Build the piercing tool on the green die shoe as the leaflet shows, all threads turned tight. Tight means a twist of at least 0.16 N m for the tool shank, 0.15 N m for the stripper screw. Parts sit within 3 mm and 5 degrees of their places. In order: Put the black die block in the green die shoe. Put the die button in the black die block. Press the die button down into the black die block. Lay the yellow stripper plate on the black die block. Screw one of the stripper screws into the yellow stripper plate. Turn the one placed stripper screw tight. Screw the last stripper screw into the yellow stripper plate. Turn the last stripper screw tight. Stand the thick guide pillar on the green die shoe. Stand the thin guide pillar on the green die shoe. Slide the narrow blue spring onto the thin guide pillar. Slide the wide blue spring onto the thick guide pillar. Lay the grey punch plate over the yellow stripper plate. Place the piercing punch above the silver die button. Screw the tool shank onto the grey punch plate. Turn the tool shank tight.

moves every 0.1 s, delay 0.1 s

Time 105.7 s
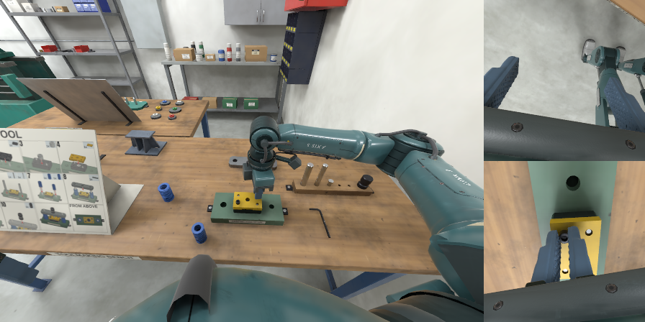C541 R511603326500600500502500400011e586555316 L391589269500600500598500522097e369543197 E487541

R499501501500556500500
R499501501500556500500
R500501501500555500500
R500501502500555500500
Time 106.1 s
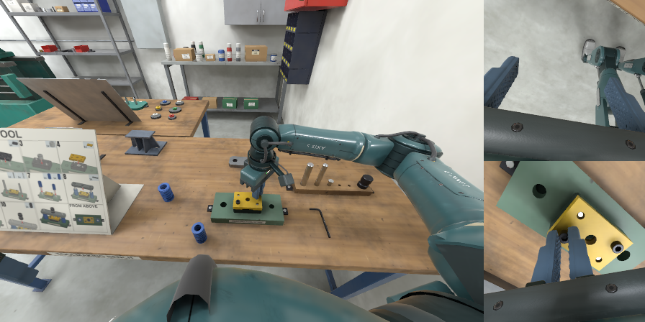C541 R511603326500600500427499432011e586556316 L391589269500600500598500522097e369543197 E487541

R500501502500556500500
R500501502500556500500
R500501502500556500500
R500501502500556500500
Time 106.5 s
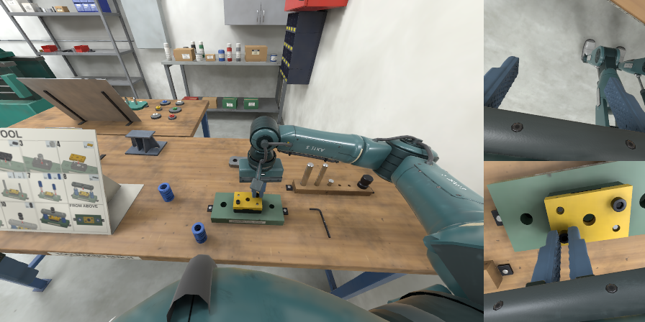C541 R511603326499600500400499508011e586559316 L391589269500600500598500522097e369543197 E487541

R500501502500556499500
R501501502500556499500
R501501501500556500500
R501501501500553500506e500503499
